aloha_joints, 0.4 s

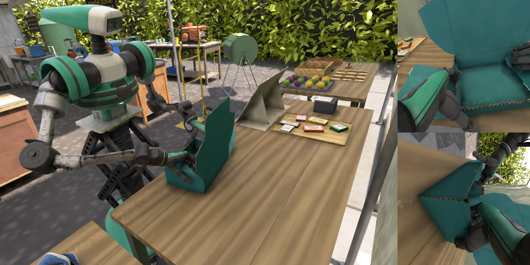R joints 28 47 -47 105 62 -31 -78, 516 -101 56, 73 6 -68, -9 100 -1, 48, tips 15 17 124, 21 79 125, 4 80 125, -13 79 122, -28 80 110. L joints -7 19 -16 123 12 -63 50, 426 108 45, 9 -47 -88, -96 -26 4, 96, tips 16 25 115, 24 -120 114, 0 -128 110, -12 -120 113, -29 -118 92. Torso joints 288. Base. Camera 944 -679 618, -49 74 -46, 86 51 -9
[-0.115, 0.338, -0.271, 2.149, 0.202, -1.099, 0.873, 1.00, 0.016, 0.025, 0.115, 0.024, -0.120, 0.114, 0.000, -0.128, 0.110, -0.012, -0.120, 0.113, -0.029, -0.118, 0.092, 0.489, 0.815, -0.824, 1.826, 1.087, -0.545, -1.359, 0.50, 0.015, 0.017, 0.124, 0.021, 0.079, 0.125, 0.004, 0.080, 0.125, -0.013, 0.079, 0.122, -0.028, 0.080, 0.110, 0.288, 0.000, 0.000, 0.000]

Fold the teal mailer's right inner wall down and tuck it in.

[-0.109, 0.340, -0.268, 2.137, 0.228, -1.099, 0.867, 1.00, 0.016, 0.025, 0.115, 0.022, -0.121, 0.114, 0.004, -0.122, 0.114, -0.012, -0.119, 0.114, -0.029, -0.117, 0.093, 0.475, 0.817, -0.817, 1.829, 1.056, -0.538, -1.332, 0.00, 0.017, 0.050, 0.116, 0.021, 0.055, 0.120, 0.004, 0.064, 0.123, -0.013, 0.071, 0.122, -0.028, 0.073, 0.110, 0.287, 0.000, 0.000, 0.000]
